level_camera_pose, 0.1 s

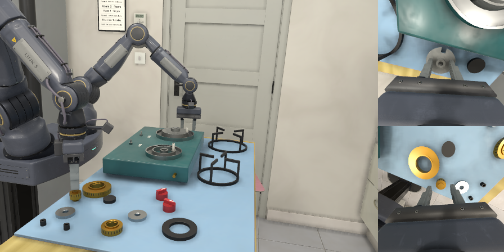R -285 348 737, 0 100 0, 34 0 -94, 46. L 13 370 1358, 0 100 0, -100 0 0, 40. Base. Camera 1274, 1 24 97, 100 -5 0
R429587434500600500534500406046 L503593589500600500400500500040 B500500500

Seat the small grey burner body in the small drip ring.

L503593590
